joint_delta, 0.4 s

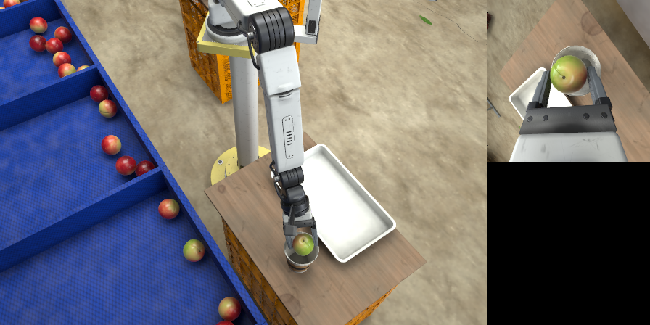R joints -31 68 91 0 -17 -159, 595 290 132, 52 31 -80, 24 -95 -21, 54. Camera 1019 265 1151, -52 -14 -84, -22 98 -3

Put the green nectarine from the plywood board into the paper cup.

R500536473500491499498
